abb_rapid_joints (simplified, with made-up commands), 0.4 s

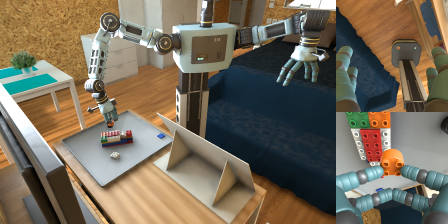R joints 23 119 -79 103 -43 47 -42, 191 -537 114, -2 28 -96, -100 -1 1, 20, tips 19 -18 108, 19 18 109, -19 5 107, -19 -5 108. L joints 119 42 -103 85 -70 98 -47, 509 214 393, 0 0 -100, 0 -100 0, 112, tips 19 66 131, 19 -66 131, -19 -66 131, -19 66 131. Torso joints 772. Base. Camera 1164 -471 733, -83 19 -52, 23 97 -2
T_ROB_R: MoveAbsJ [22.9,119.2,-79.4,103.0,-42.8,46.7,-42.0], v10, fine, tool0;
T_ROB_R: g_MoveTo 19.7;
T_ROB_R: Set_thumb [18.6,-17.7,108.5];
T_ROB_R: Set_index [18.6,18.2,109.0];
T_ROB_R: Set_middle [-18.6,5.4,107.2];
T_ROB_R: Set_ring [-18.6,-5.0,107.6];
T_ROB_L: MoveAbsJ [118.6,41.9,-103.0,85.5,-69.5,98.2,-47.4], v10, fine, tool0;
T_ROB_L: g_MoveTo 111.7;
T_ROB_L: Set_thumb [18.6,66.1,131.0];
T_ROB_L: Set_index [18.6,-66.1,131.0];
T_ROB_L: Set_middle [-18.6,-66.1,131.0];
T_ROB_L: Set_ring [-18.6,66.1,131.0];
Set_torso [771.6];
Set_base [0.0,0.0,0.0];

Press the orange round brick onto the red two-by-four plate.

T_ROB_R: MoveAbsJ [21.3,113.7,-74.1,97.0,-44.7,49.2,-38.3], v100, fine, tool0;
T_ROB_R: g_MoveTo 5.1;
T_ROB_R: Set_thumb [18.6,-9.7,103.5];
T_ROB_R: Set_index [18.6,4.2,99.9];
T_ROB_R: Set_middle [-18.6,-3.5,100.1];
T_ROB_R: Set_ring [-18.6,4.7,100.4];
T_ROB_L: MoveAbsJ [118.7,42.0,-103.0,85.6,-69.5,98.2,-47.4], v10, fine, tool0;
